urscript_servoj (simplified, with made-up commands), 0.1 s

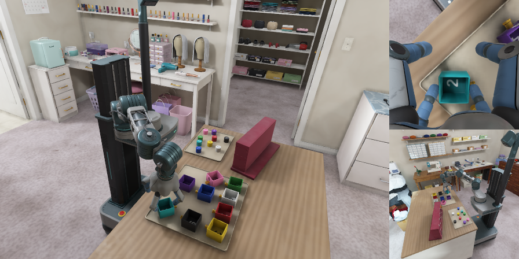R joints 97 -57 54 54 -35 89 -9, 397 -398 55, -23 21 -95, 97 10 -21, 95, tips 0 -61 157, 60 0 158, 0 54 157, -54 0 157. Torso joints 524. Base. Camera 765 -961 744, -35 79 -50, 90 43 5
servoj([1.6891, -1.0003, 0.9511, 0.9509, -0.6126, 1.5492, -0.1571])
rq_move(104)
set_thumb([0.000, -0.061, 0.157])
set_index([0.060, 0.000, 0.158])
set_middle([0.000, 0.054, 0.157])
set_ring([-0.054, 0.000, 0.157])
set_torso([0.524])
set_base([0.000, 0.000, 0.0000])

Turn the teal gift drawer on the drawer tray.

servoj([1.6886, -0.9995, 0.9507, 0.9517, -0.6128, 1.5484, -0.1568])
rq_move(96)
set_middle([0.000, 0.059, 0.157])
set_ring([-0.059, 0.000, 0.157])
